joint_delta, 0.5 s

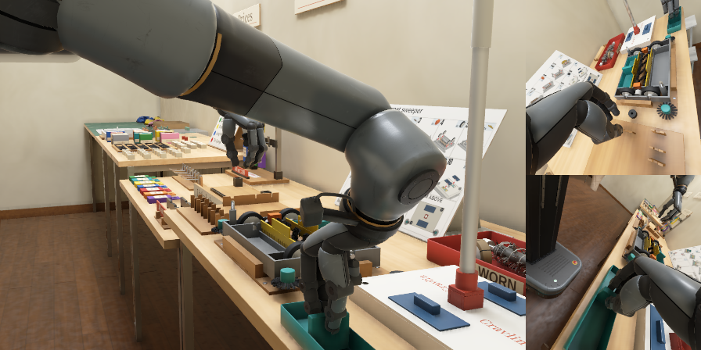R joints -9 65 -20 110 93 -63 -80, 361 -316 865, 0 -1 -100, 0 100 -1, 7, tips 16 35 123, 25 59 124, 6 58 124, -13 42 57. L joints 18 91 -51 128 69 -26 1, 448 260 973, -1 0 -100, -68 73 1, 16, tips 16 -31 124, 25 -63 124, 6 -63 124, -13 -40 66. Torso joints 796. Base. Camera 84 -846 1130, 34 92 -16, 94 -35 0

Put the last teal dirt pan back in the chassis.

R471556561568542487540493t502520493i499489496m500490496r500500500 L500499500499499500500501t500500500i500500501m500500500r500500500 B500500500
